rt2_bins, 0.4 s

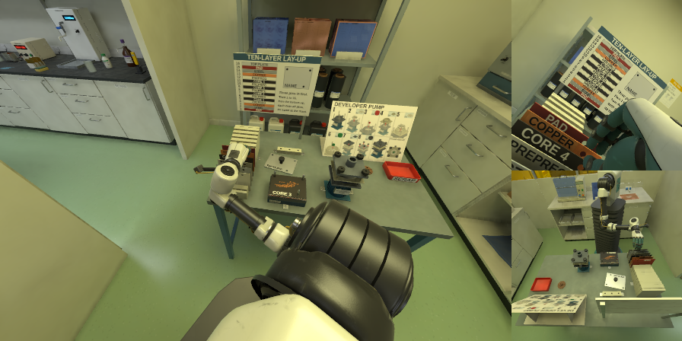R 457 -475 196, 29 -56 -78, 36 -69 63, 8, tips 15 35 124, 21 58 126, 4 58 125, -12 58 121, -27 61 109. Base. Head -52 46. Camera 41 -68 706, 43 -55 -72, -78 -62 0

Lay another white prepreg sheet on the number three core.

0 148 128 107 157 143 134 234 128 128 128 128 128 128 128 128 128 128 128 128 128 128 128 128 128 128 128 128
